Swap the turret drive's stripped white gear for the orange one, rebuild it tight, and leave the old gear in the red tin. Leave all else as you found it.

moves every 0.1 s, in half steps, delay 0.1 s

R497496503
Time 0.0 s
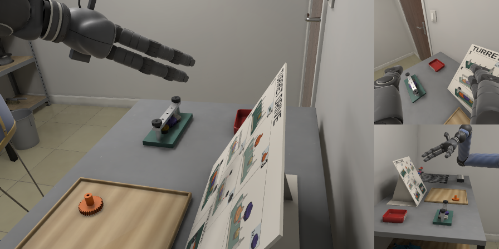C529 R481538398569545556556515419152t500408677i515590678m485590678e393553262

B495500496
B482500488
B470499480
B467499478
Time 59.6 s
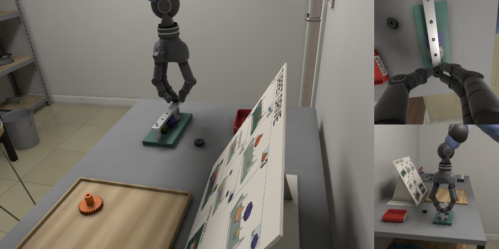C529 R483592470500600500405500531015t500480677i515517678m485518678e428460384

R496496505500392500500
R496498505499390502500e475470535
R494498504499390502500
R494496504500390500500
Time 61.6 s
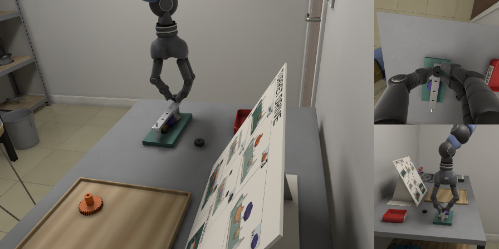C529 R482591471500600500597500476015t500481677i515518678m485519678e409441405

Rt500515494i500490496m500489496
R499486502498502499500i500489496m500488496e507506492
R502468501498506499500e510504476
R509460495500526500500t500512495i500491496m500490496e524516451
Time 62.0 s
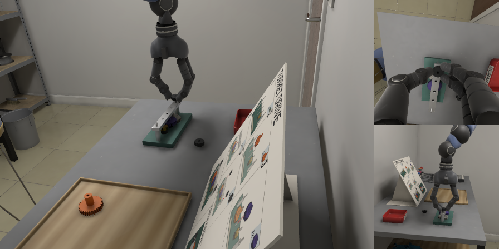C529 R482589471500600500597500475015t500481677i515518678m485520678e410441402

R517466490500552500500t500510496i500493497m500491497e548540429
R532486480500576500500t500511496i500492497e561558430
R545502475500594500500t500512495i500491497m500490496e557562450
R552516472498602499500t500514494i500490496m500489496
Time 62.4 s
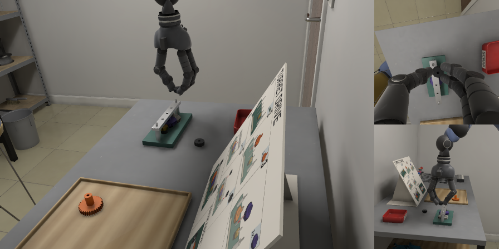C529 R487584468500600501578501438015t500481677i515518678m485520678e419450389

R556520469498604499500i500489496m500488496
R554522468499604497500
R552526467499604497500
R545528475499596497500e552580467
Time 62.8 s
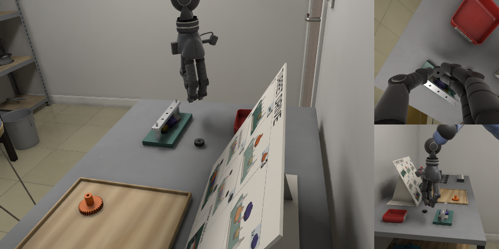C529 R499589461500600500514500401015t500481676i515518677m485520678e429462382

R533532481500588500500e552584467
R523536486501578498500
R515540491499570497500
R508542497498554499500
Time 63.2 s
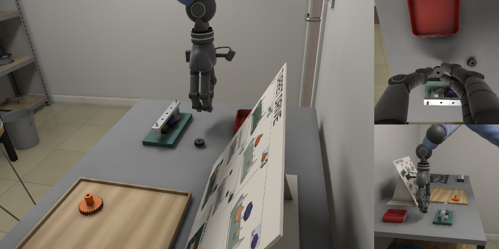C529 R506596456500600501454500411015t500481676i515518677m485520678e437476376

R502544501498532499500
R499538502499514497500
R497528501t500512496i500491497m500489496
R497516501t500509497i500492498m500491497
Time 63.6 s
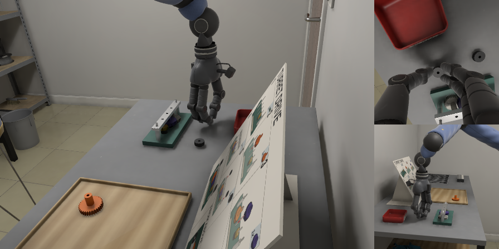C529 R507605456500600500436500423015t500481676i515518678m485520678e440483375

R497508501i500493498
R499502502500500500500t500505499i500496499m500496499
Rt500500499i500500499m500501500
Rt500499500i500502500m500502500
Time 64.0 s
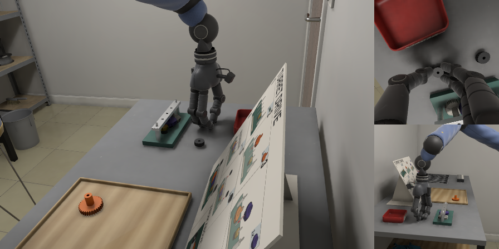C529 R507607456500600500436500423016t500480677i515518678m485520678e441484375

Rt500498500i500503500m500503500
Rt500497500i500504500m500504500
Rt500493500i500506500m500506500
Rt500492500i500505500
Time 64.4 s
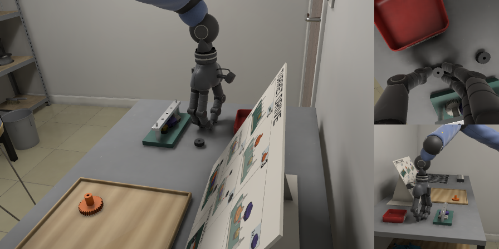C529 R507607456500600500436500423023t500478677i515522678m485524678e441484375

Rt500493499i500503500m500504499
R497492503t500493499i500503500m500505499
R497476503500502500500t500497500m500502500
R497456503500508500500t500500501i500502500
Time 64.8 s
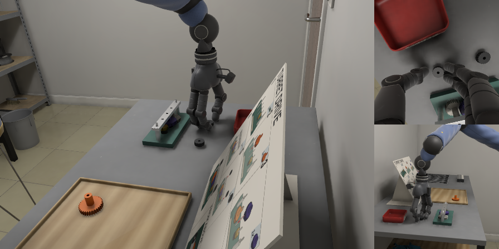C529 R507606456500600500436500423037t500469676i515527678m485529678e440483375

R491438501500526500500
R481430499500546500500m500499500
R467432497500562500500t500501500
R450438497500572500500
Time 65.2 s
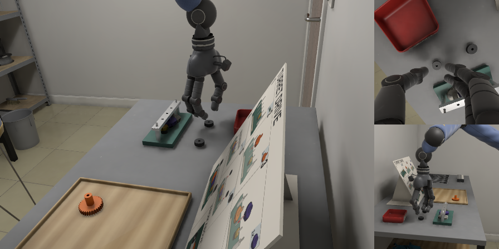C529 R505594456500600500420500440037t500470677i515528678m485529678e438478371

R428448497500578500500
R414454493500582500500
R410460494500582500500e480476459
R413468495499576502500e464446477
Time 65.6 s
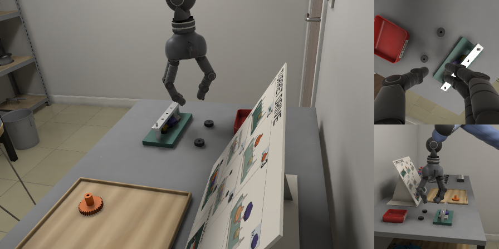C529 R490584454501600500400501493036t500470677i515528678m485529678e435475360

R428486497499558502500e465446490
R447510498501540503500e485480490
R470524499501522503500
R489526500
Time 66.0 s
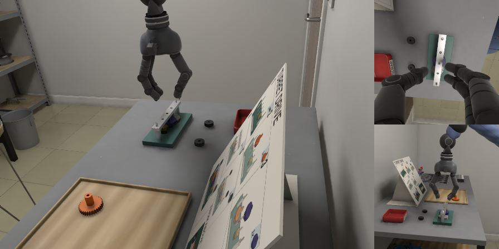C529 R477583453501600500405501531036t500470677i515528678m485529678e430469357

R497516501
hold
hold
hold
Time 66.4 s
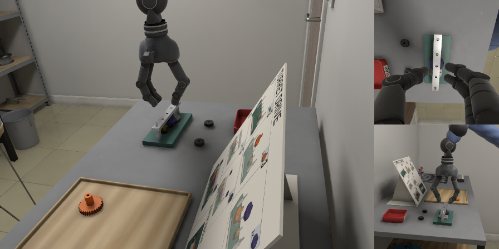C529 R476586453500600500405500533036t500470677i515528678m485529678e431470357

hold
hold
R499514502
R499532502
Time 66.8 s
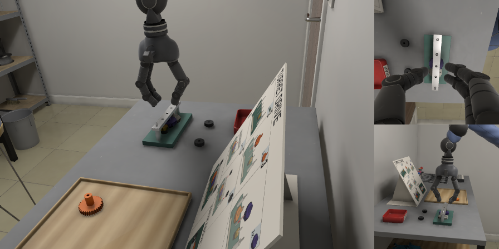C529 R476587453500600500405500532036t500470677i515528678m485529678e431471357

R499542502500498500500
R497540501
R497532501
R497524503t500505500i500496500m500496500
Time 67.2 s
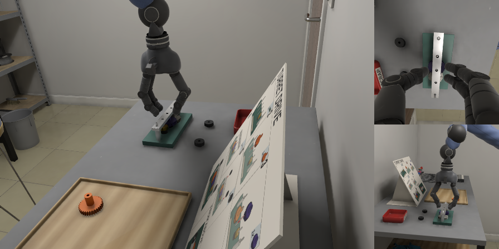C529 R477595453500600500405500532036t500470677i515528678m485529678e434476357

Rt500506500i500495500m500495500
R497502501t500506500m500495500
Rt500506500i500495500m500495500
Rt500506500i500495500m500495500
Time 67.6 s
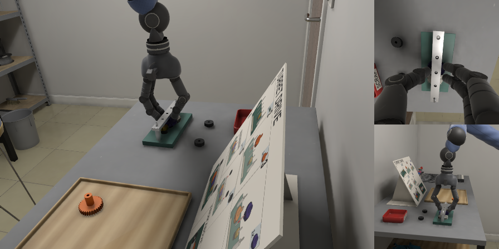C529 R476597453500600500405500532024t500477677i515523678m485523678e435477357

Rt500506500i500495500m500495500
Rt500500499i500495500m500495500
Rt500503499i500499500m500499500
Rt500507498i500497499m500497499
Rt500513496i500494498m500494498
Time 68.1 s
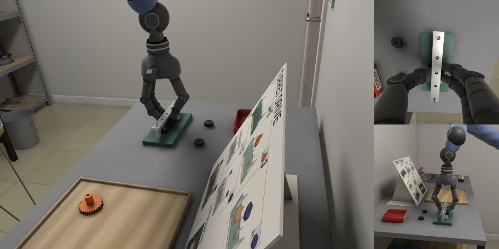C529 R476597453500600500405500532019t500478677i515520678m485520678e435477357

Rt500515495i500492497m500492497
R497494503i500491497
R497478503t500513495
R497460503m500492497e490478504
R502442501
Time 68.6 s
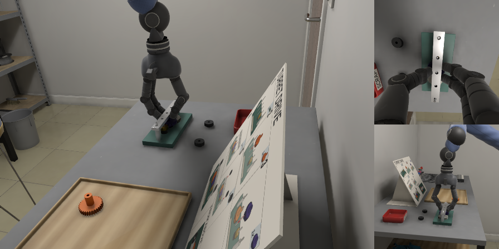C529 R477595453500600500405500532017t500480677i515520678m485520678e433474357

R510436497498498499500
R541460484
R574490472499498502500
R593520462499498502500e515524510
